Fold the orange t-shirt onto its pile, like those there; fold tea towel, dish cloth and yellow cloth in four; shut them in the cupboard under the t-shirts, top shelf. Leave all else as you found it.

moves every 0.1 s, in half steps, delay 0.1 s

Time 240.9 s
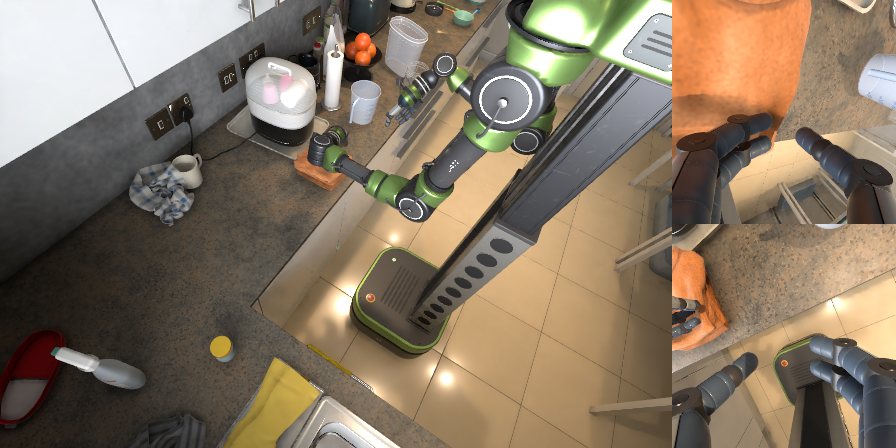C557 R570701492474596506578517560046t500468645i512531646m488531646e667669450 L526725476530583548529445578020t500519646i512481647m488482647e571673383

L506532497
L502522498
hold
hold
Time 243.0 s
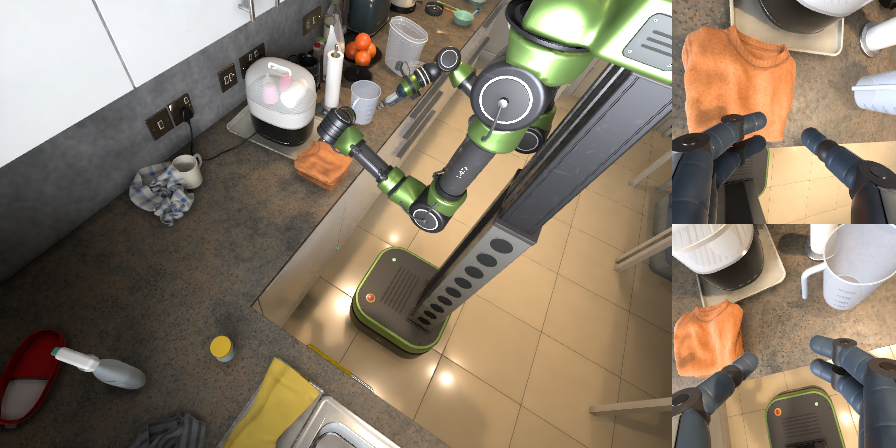C557 R559687499451583528565513575046t500468645i512531646m488531646e667670451 L518698466493589545550465579030t500524646i512476647m488477647e580674376

R475472511519492514500 L468452476495504542500
R475472511517494512500 L464458478495504542500
R475474511517494512500 L462460480495506542500
R473474511517494512500 L462462478495506542500
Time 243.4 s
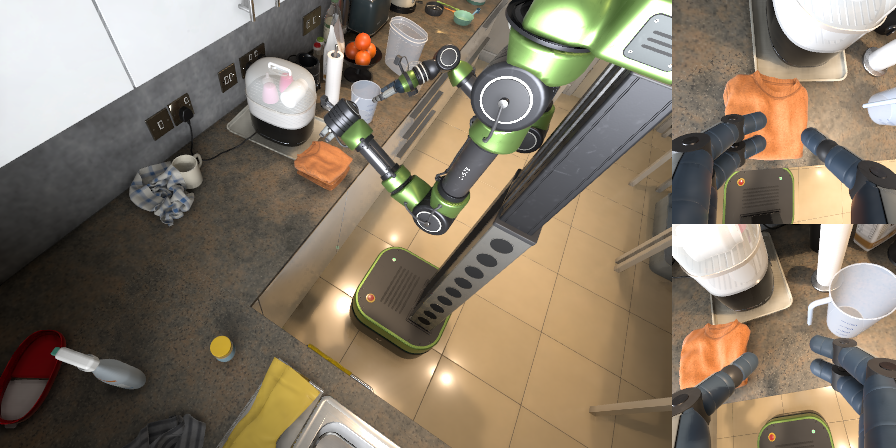C557 R554682501443575534560510579046t500468645i512531646m488531646e666670452 L511689461472586543560481578030t500524646i512476647m488477647e582674375

R475474509517494512500 L462464478495506542500
R475474509517494510500 L462464478495506542500
R475474509517494510500 L462466478495506542500
R475474511517496510500 L462466478495506542500
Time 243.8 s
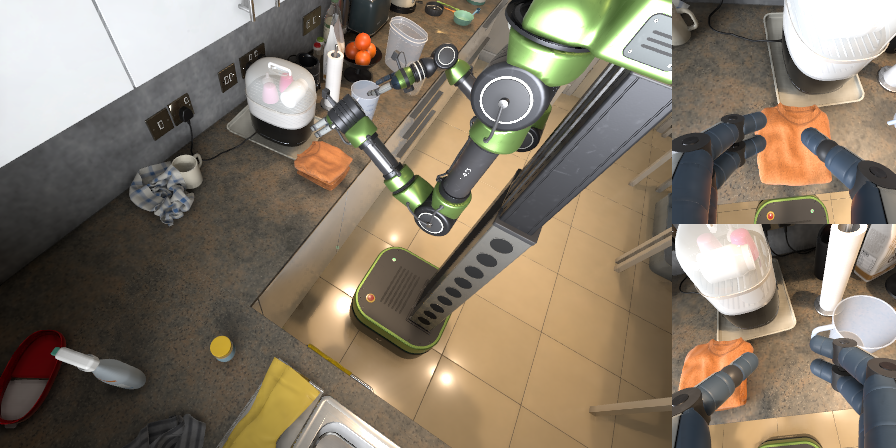C557 R549677503437567539557506582046t500468645i512531646m488531646e664671454 L503682458452577542565499576030t500524646i512476647m488477647e583674374

R477476510515496510500 L464468480496506540500
R481482506513496509500 L472474483497504532500
R487488505 L481482488498502522500
R496492502
